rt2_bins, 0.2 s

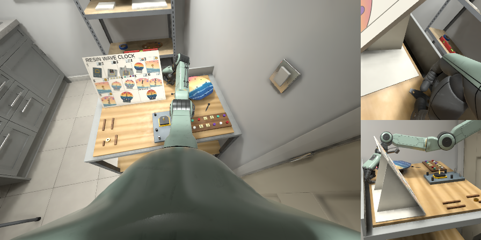R 854 55 9, 1 0 -100, 74 67 0, 6, tips 22 38 128, 24 74 130, 8 52 80, -14 49 71. Base. Camera 99 -3 666, 53 -2 -85, -4 -100 0

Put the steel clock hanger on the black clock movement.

0 125 127 133 128 128 128 255 128 128 128 128 128 128 128 128 127 128 129 126 128 128 128
